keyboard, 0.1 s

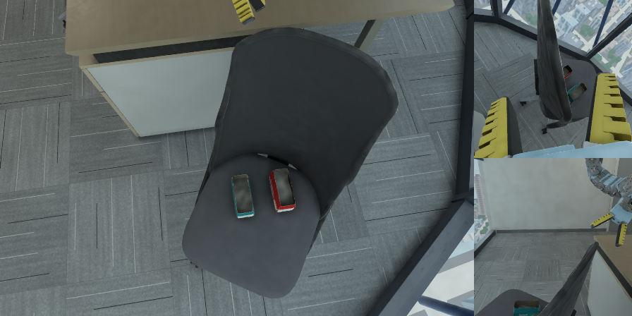R 47 581 559, 51 64 -57, -28 -51 -82, 92. Base. Camera 1561, 0 95 32, 100 0 0

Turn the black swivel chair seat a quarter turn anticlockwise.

> d9 f10 s11 x18
